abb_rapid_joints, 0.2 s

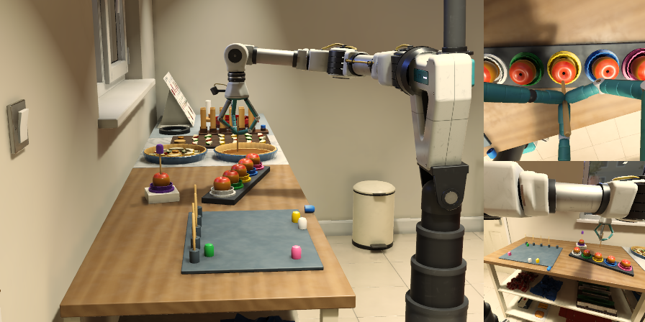R joints 89 76 -80 69 -93 95 -48, 516 -587 961, 0 0 -100, -77 -64 0, 2, tips 0 -7 167, 6 4 167, -7 4 167. Torso joints 339. Base. Camera 572 1597 1379, -3 -98 -22, -100 3 -1
MoveAbsJ [88.8,76.0,-80.0,68.5,-93.4,95.3,-47.7], vmax, fine, tool0;
g_MoveTo 2.2;
Set_thumb [0.0,-6.7,166.8];
Set_index [6.3,3.8,167.1];
Set_middle [-7.4,4.1,167.0];
Set_torso [339.3];
Set_base [0.0,0.0,0.0];

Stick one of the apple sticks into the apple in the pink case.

MoveAbsJ [88.5,78.5,-79.4,60.5,-94.4,95.0,-58.3], vmax, fine, tool0;
g_MoveTo 0.2;
Set_thumb [0.0,-4.2,165.2];
Set_index [2.7,1.8,165.1];
Set_middle [-3.8,2.1,165.1];
